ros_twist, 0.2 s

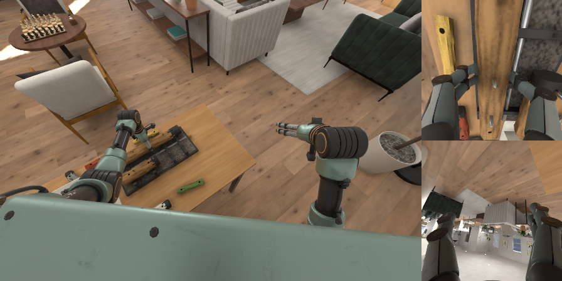R 495 -283 378, 68 -13 -72, 1 99 -16, 126, tips 0 -75 146, 12 74 147, -12 74 147. L 525 395 74, -1 -1 -100, -74 -67 2, 50, tips 0 37 145, 12 -29 147, -12 -29 147. Base. Camera 142 8 847, 50 5 -87, 10 -100 0

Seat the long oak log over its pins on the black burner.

right_twist: {linear: {x: -0.001, y: -0.002, z: 0.000}, angular: {x: 0.00, y: 0.00, z: 0.00}}
right_gripper: {position: 0.126}
right_thumb: {thumb_x: 0.000, thumb_y: 0.000, thumb_z: 0.000}
right_index: {index_x: 0.000, index_y: 0.000, index_z: 0.000}
right_middle: {middle_x: 0.000, middle_y: 0.000, middle_z: 0.000}
left_twist: {linear: {x: 0.003, y: 0.001, z: -0.002}, angular: {x: 0.00, y: 0.00, z: 0.00}}
left_gripper: {position: 0.035}
left_thumb: {thumb_x: 0.000, thumb_y: 0.076, thumb_z: 0.029}
left_index: {index_x: 0.000, index_y: -0.064, index_z: 0.021}
left_middle: {middle_x: 0.000, middle_y: -0.064, middle_z: 0.021}
cmd_vel: {linear: {x: 0.000, y: 0.000}, angular: {z: 0.00}}
